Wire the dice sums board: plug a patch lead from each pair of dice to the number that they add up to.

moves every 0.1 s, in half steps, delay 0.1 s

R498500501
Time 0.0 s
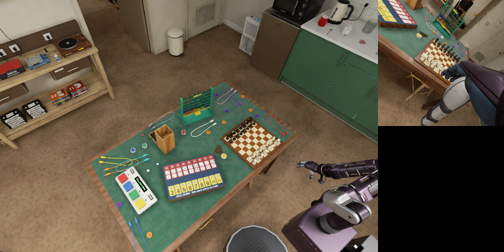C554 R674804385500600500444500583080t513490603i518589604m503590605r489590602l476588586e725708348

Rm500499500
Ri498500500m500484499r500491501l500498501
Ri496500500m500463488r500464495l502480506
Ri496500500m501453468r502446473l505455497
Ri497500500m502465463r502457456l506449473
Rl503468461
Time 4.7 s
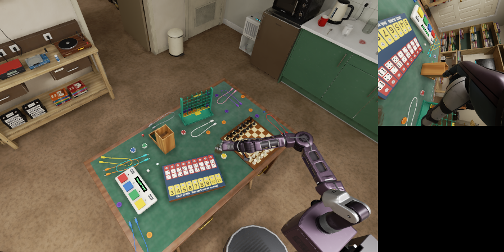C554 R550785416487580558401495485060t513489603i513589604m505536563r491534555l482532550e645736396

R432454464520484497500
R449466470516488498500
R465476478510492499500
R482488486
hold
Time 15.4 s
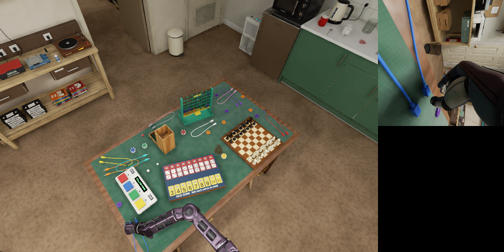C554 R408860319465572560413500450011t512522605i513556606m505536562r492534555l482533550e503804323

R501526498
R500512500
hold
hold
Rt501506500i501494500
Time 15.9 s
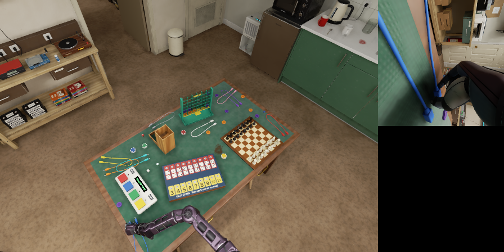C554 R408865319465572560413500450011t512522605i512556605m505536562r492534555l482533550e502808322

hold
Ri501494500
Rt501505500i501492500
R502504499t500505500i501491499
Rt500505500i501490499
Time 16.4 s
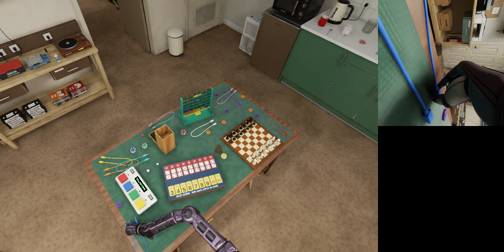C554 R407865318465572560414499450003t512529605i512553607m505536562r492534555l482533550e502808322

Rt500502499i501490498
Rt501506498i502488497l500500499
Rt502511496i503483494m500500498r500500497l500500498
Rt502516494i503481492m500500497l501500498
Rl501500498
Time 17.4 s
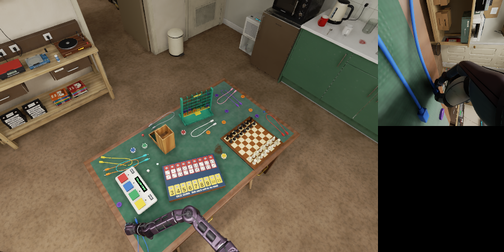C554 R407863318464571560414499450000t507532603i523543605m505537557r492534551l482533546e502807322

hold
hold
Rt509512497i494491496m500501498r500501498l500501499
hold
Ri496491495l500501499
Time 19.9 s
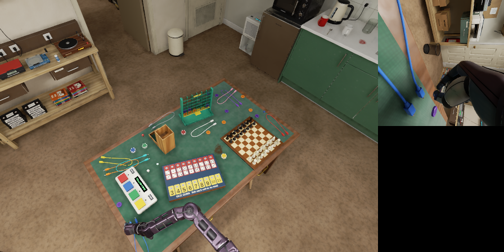C554 R409854317465572560414500450001t513530603i514553604m505536561r491533554l482533548e503801324

R501488496m500500501l500500501
hold
hold
R500502500500498500500
R502520506500492500500
R502540514500484500500
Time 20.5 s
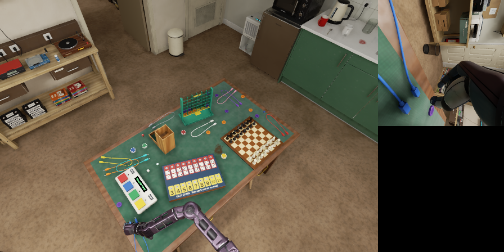C554 R409852317465572560414500449011t513522605i513557606m505536562r491534555l482533550e504799325

R502552514500486500500e504522501
R500552508500490500500
R500544500
R501536496
R501520498
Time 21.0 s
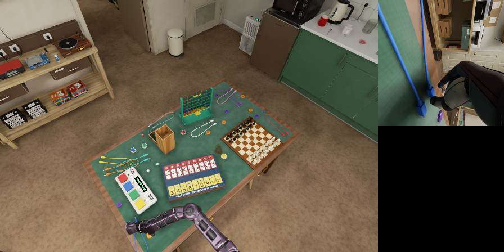C554 R409862319460572556418500442012t513522605i513557606m505536562r491534555l482533550e504804324

hold
hold
Rt500506500i500494500
hold
Rt501506500i501494500
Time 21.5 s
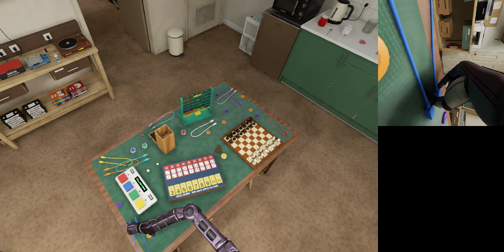C554 R409865319460572556418500442008t512524605i512554606m505536562r491534555l482533550e504806324

Rt500506500i501493500
Rt500505500i501493500
Rt500502499
Rt501506498i501492497m500500499
Rt501512496i502487495m500500498r500500498l501500498
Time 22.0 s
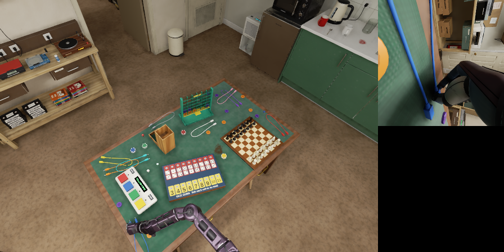C554 R409865319460572556418500442002t512528605i513550607m505536562r491534555l482533550e504806324

Rt502516494i503484493m500500497
Ri503485494m500500497r500500497
Rt502516495i503484494m500500497l501500498
Rt502515495m500500497r500500498
Rr500500498l500500498
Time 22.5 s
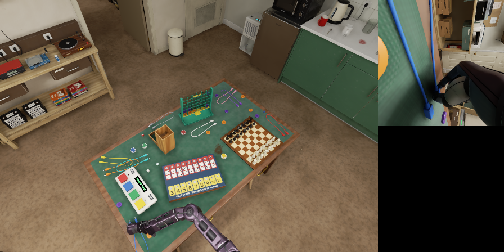C554 R409865319460572557418500442000t513530604i514549606m505536557r492533552l483533546e504806324

Rm500500497r500500498l500500498
R499488498
R499462498i502483493m500500498r500500498l500501498
R500434500494504502500t502513496i502485495m500500498r500501498
R504420499484510502500t502508498i502490497m500501498
R505420503474516503500t501507498i501491497m500501499r500501499l500501500
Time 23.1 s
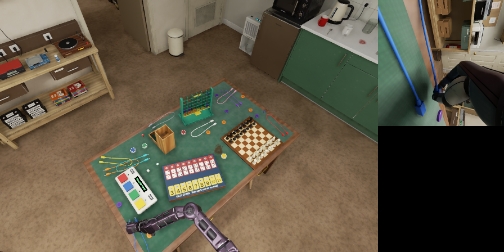C554 R409857319460573555417498444001t513530605i514549606m505537554r492534549l482534544e505800326

R506428507466518505500m500501500r500501500
R508436506464520505500m500500501
R508440508462520506500t501509497i501492497
R508440506462520506500
R506438509462520506500e522470513
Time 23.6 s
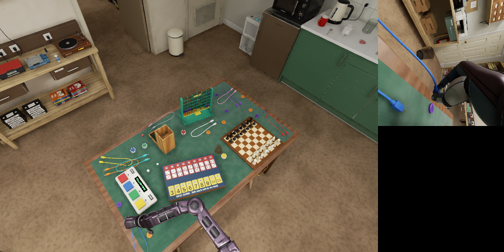C554 R411843320464584541411483458001t513529605i513549606m505537554r492535549l482535544e509794329

R508440506464520505500e520470511
R508440506464522504500
R508440506462522504500
R508440508462522504500
R508440508462520506500
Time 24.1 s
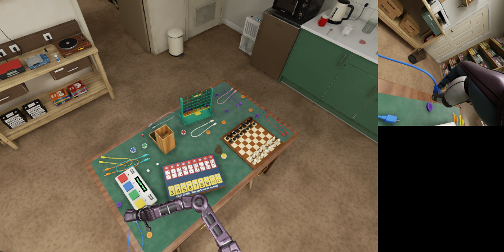C554 R412829322466592519407470482001t513529605i513549606m505537554r492535549l482535544e514788332

R510440506464520505500
R510442506464520505500
R508442506464520505500
R508442508462522506500
R508442508462522506500e518480506
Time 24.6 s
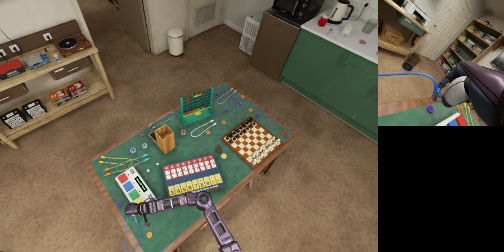C554 R415815323464593497407464508001t513529605i513549606m505537554r492535549l482535544e518785334

R510442506462520506500e518482506
R510442508464520505500
R510442506464520505500
R510442506464520505500
R510444506462520504500
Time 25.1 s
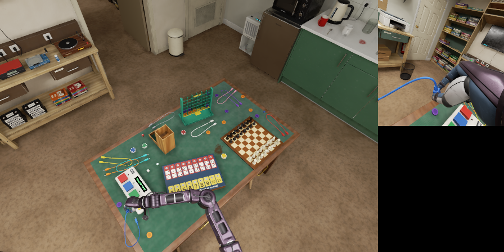C554 R416801325457587476413466535001t513529605i513549606m505537554r492535549l482535544e522782335

R510442506462522506500
R510444506464522505500
R510444506464520505500
R510444506462520506500
R510444506462520506500e508476500
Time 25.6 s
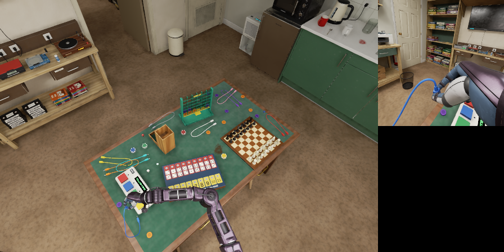C554 R419787327448575459422477558001t513529605i513549606m505537554r492535549l482535544e525779336

R510442506464522505500e512476499
R509442504464520505500e508476498
R509440502466518505500
R507436502472514503500
R506436498484510502500
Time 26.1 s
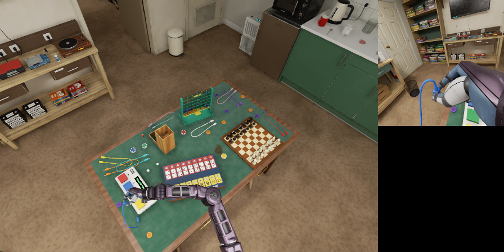C554 R420773328437558448434495575001t513529605i513549606m505537554r492535549l482535544e527774336

R501442498
R501448496498502501500
R499452498
R501452496
R501452496
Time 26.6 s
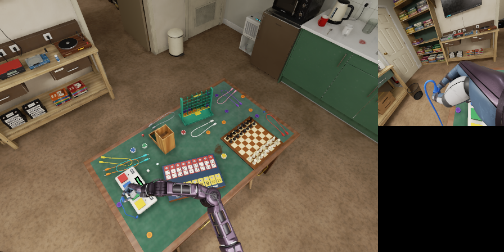C554 R421760329434553447437500578001t513529605i513549606m505537554r492535549l482535544e525768333

R501448496
R499436496
R499444496
R501466496
hold
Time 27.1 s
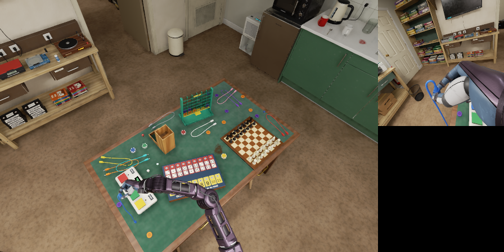C554 R421747328434553447437500578001t513529605i513549606m505537554r492535549l482535544e521762329

hold
R499498498
hold
hold
R501498496
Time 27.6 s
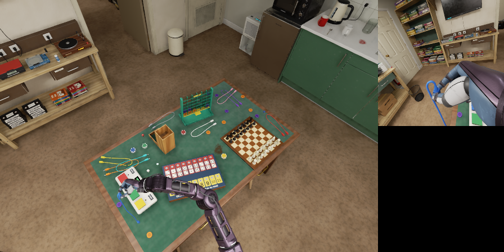C554 R421746329434553447437500578001t513529605i513549606m505537554r492535549l482535544e521761328

hold
hold
R501492498
R504458499
R510422499
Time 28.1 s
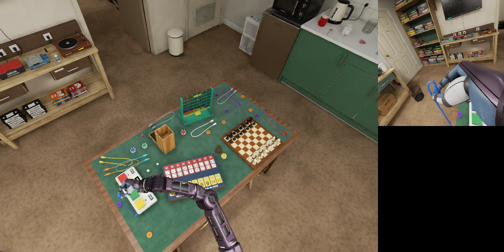C554 R421746329434553447437500578001t513529605i513549606m505537554r492535549l482535544e521761328

R524418504502502499500
R539440508501504498500e516462483
R550472516501506498500
R557488520501506498500
R557498518501506498500
